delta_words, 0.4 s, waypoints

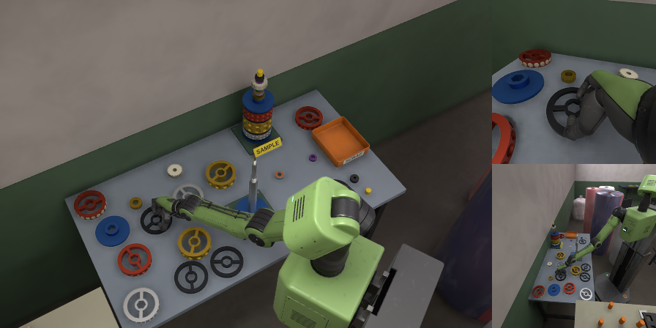R -285 1584 891, -43 88 -21, -43 0 90, 26, tips 16 18 106, 16 75 107, 6 44 74, -10 40 67. Base. Camera 1590, 1 81 58, 100 -2 0

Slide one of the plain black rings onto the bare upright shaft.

R down 4 tipaway 0 open 1t500500500i500500500m500500499r500500500
